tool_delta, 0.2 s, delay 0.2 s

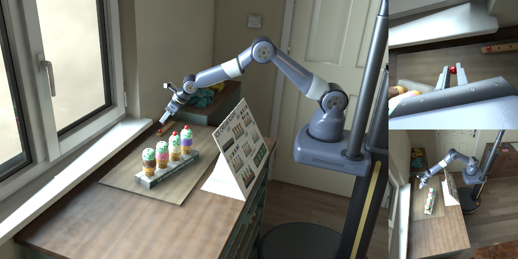R -129 722 1583, -56 82 13, 22 0 98, 18. Base. Camera 900, 1 44 90, 100 -2 0

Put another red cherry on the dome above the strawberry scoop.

R494411465502500496498
